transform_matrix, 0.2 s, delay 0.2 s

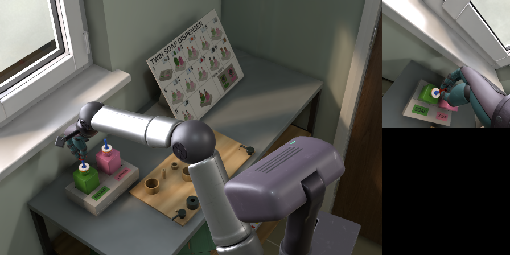R 678 -185 190, -6 -5 -100, 95 -31 -4, 3, tips 15 38 124, 24 54 125, 6 57 125, -10 43 56, -22 42 51. Base. Camera -155 716 1354, 34 -66 -67, -89 -45 -1
matrix: 0.308 0.949 -0.061 0.678 0.949 -0.311 -0.047 -0.185 -0.064 -0.043 -0.997 0.190; gripper: 0.003; thumb: 0.015 0.038 0.124; index: 0.024 0.054 0.125; middle: 0.006 0.057 0.125; ring: -0.010 0.043 0.056; little: -0.022 0.042 0.051
base: 0.000 0.000 0.000

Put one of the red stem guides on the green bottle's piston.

matrix: 0.308 0.949 -0.061 0.678 0.949 -0.311 -0.047 -0.184 -0.064 -0.044 -0.997 0.185; gripper: 0.000; thumb: 0.017 0.048 0.121; index: 0.023 0.049 0.124; middle: 0.006 0.051 0.122; little: -0.021 0.041 0.051
